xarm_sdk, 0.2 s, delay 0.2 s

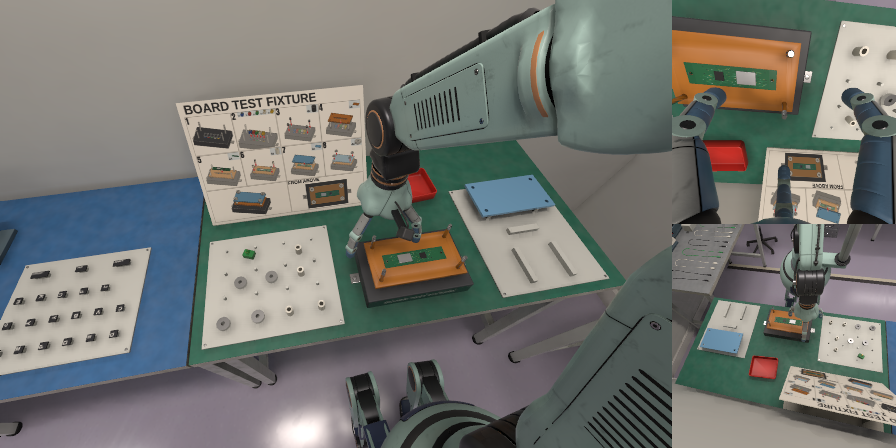R 354 59 148, -1 1 -100, 42 91 0, 139, tips 0 -78 147, 67 39 146, -67 39 147. Base. Head -10 56. Camera 50 197 643, 55 -10 -83, -17 -98 0
arm.set_servo_cartesian([354.4, 58.7, 147.7, 179.8, -0.5, 154.9])
arm.set_gripper_position(833)
arm.move_thumb(0.0, -77.7, 146.5)
arm.move_index(66.9, 38.9, 146.5)
arm.move_middle(-67.3, 38.9, 146.6)
base.move(0.0, 0.0, 0.0)
head.move(-10.0, 55.9)

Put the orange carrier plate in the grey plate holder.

arm.set_servo_cartesian([323.5, -39.8, 142.9, 180.1, -0.4, 175.0])
arm.set_gripper_position(838)
arm.move_thumb(0.0, -78.0, 147.1)
arm.move_index(67.2, 39.1, 146.4)
arm.move_middle(-67.6, 39.1, 146.5)
base.move(-0.1, 0.0, 0.0)
